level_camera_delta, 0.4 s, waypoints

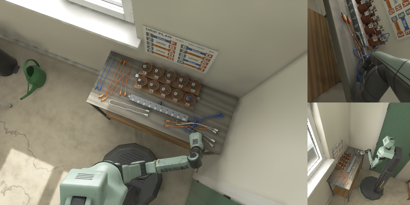R 294 1514 120, 43 90 6, -14 0 99, 13, tips 22 33 129, 23 80 131, 8 51 86, -13 50 75. Base. Camera 1519, 0 97 24, 100 0 0

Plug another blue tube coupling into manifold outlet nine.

R500469500500500500499t500500500i500499500m499501503r500499503 B500500500
